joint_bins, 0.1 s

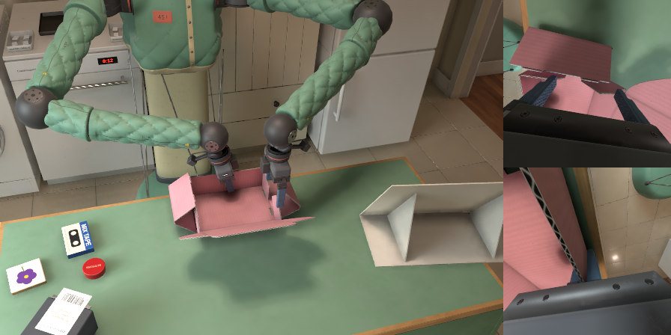R joints 77 24 -91 100 80 -72 -15, 723 100 17, -1 23 -97, -100 -3 0, 3. L joints 99 41 -112 96 95 -72 -36, 836 212 94, 2 -2 -100, 100 2 2, 108. Torso joints 723. Base. Camera 1851 -88 1092, -74 17 -66, 20 98 3

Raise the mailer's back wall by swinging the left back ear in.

127 128 128 128 127 129 128 0 127 128 128 128 127 129 128 247 130 128 128 128
